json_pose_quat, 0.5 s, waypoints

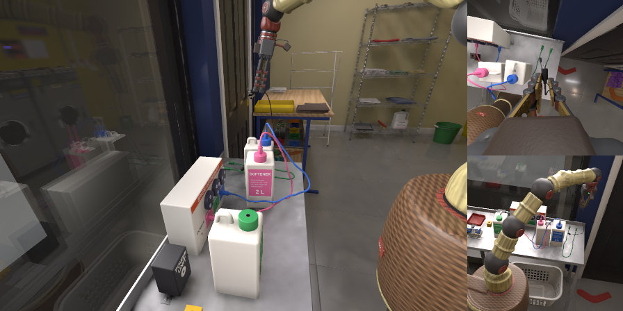R 686 -339 390, 18 7 -98, 40 -92 1, 14. Camera 383 574 539, 39 -81 -44, -91 -41 -5
{"arm": {"position": [0.686, -0.339, 0.390], "rotation": [0.016, -0.975, -0.203, -0.094], "gripper": 0.014}}

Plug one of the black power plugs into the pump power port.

{"arm": {"position": [0.612, -0.338, 0.497], "rotation": [0.022, -0.972, -0.214, -0.090], "gripper": 0.000}}
